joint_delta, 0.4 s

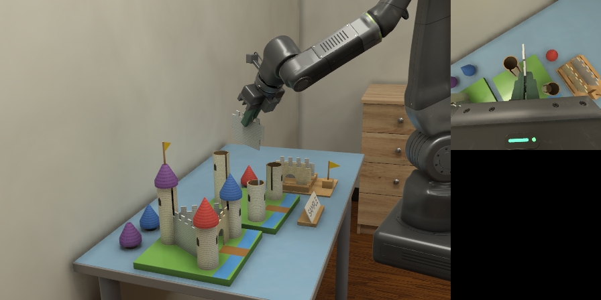R joints -35 15 106 -43 44 -101, 515 134 256, 56 -18 -81, -29 -96 1, 2. Torso joints 374. Base. Camera -134 1216 566, 53 -79 -30, -84 -55 -3

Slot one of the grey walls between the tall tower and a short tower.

R452554420585572499498 B500500500
